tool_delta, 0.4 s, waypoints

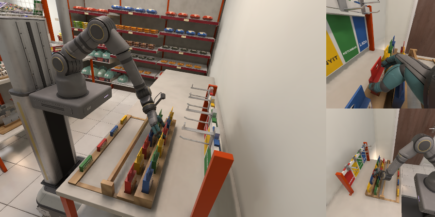R 54 436 568, 69 71 -16, -23 0 -97, 46, tips 13 10 104, 18 68 105, 3 68 105. Base. Camera 1313, 5 48 87, 99 -11 0

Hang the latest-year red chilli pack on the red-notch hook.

R516501485500500500484t499512499i500493499m500494499 B500500500
